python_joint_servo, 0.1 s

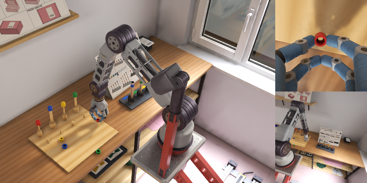R joints -2 51 113 0 16 -14, 747 17 48, 0 0 -100, 96 27 0, 13, tips 18 -15 145, 18 14 145, -18 5 142, -18 -6 142. Torso joints 474. Base. Camera -217 962 1425, 45 -61 -65, -77 -64 6
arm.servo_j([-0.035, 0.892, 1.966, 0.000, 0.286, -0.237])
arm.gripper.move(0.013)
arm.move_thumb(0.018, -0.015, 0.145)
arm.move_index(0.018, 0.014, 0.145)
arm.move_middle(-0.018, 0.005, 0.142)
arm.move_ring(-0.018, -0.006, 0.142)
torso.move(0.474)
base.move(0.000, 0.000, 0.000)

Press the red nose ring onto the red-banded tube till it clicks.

arm.servo_j([-0.035, 0.909, 1.960, 0.000, 0.275, -0.238])
arm.gripper.move(0.000)
arm.move_thumb(0.018, -0.003, 0.140)
arm.move_index(0.018, -0.004, 0.137)
arm.move_middle(-0.018, -0.004, 0.138)
arm.move_ring(-0.018, 0.003, 0.138)
